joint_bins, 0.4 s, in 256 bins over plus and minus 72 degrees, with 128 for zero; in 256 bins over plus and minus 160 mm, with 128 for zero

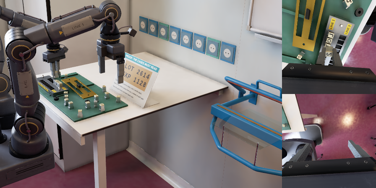R joints 27 -7 10 71 -19 109 -24, 294 -421 338, 0 0 -100, 0 -100 0, 110. L joints -4 7 -7 108 -21 65 -72, 387 283 104, 0 0 -100, -98 -21 0, 17. Torso joints 510. Base. Camera -364 -1476 818, 55 73 -41, 80 -60 1

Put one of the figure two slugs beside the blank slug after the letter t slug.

128 128 128 128 128 128 128 255 135 129 125 123 129 128 100 23 128 128 128 128
